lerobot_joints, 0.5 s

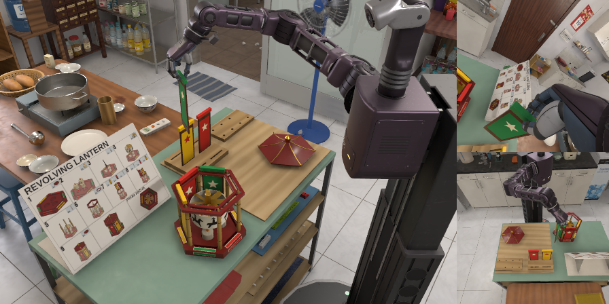R joints 112 55 -97 75 102 -66 -4, 591 -284 447, 0 0 -100, 91 42 0, 8, tips 13 26 104, 20 47 105, 5 47 105, -8 34 53, -17 31 49. Torso joints 780. Base. Camera 405 853 1049, 3 -78 -62, -100 -3 0
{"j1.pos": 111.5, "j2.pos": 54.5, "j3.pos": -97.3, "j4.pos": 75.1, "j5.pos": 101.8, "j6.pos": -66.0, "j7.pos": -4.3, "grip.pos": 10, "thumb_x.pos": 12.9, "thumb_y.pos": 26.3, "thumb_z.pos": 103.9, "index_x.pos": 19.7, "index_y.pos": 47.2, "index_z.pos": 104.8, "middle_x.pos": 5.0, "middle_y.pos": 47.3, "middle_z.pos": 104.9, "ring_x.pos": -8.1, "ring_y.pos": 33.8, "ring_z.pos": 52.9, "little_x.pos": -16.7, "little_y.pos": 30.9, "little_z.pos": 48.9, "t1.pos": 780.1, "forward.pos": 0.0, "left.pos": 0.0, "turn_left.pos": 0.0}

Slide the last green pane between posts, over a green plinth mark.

{"j1.pos": 110.6, "j2.pos": 48.9, "j3.pos": -94.1, "j4.pos": 82.0, "j5.pos": 110.8, "j6.pos": -66.9, "j7.pos": -14.3, "grip.pos": 0, "thumb_x.pos": 13.7, "thumb_y.pos": 32.4, "thumb_z.pos": 102.2, "index_x.pos": 19.0, "index_y.pos": 43.5, "index_z.pos": 103.4, "middle_x.pos": 4.7, "middle_y.pos": 44.5, "middle_z.pos": 103.4, "ring_x.pos": -8.2, "ring_y.pos": 33.9, "ring_z.pos": 53.1, "little_x.pos": -16.8, "little_y.pos": 31.6, "little_z.pos": 48.5, "t1.pos": 779.5, "forward.pos": 0.0, "left.pos": 0.0, "turn_left.pos": 0.0}
